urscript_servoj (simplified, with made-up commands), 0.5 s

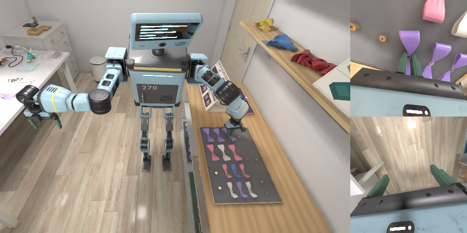R joints 108 -2 85 98 91 95 84, 376 -580 227, 0 0 -100, 0 100 0, 110. L joints 123 13 134 118 -79 -43 59, 252 521 30, 0 -1 -100, 15 -99 1, 11. Torso joints 458. Base. Camera 1056 5 969, -72 10 -69, 6 100 8
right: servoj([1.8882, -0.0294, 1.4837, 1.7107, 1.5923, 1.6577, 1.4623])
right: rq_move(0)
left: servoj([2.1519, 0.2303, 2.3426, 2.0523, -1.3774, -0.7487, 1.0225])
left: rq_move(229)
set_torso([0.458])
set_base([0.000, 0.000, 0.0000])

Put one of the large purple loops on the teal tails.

right: servoj([1.8843, -0.0310, 1.4857, 1.7108, 1.5934, 1.6553, 1.4640])
left: servoj([2.2858, 0.2732, 2.1398, 2.0833, -1.6042, -0.8285, 1.0414])
left: rq_move(254)
set_torso([0.459])
set_base([0.000, 0.000, 0.0001])
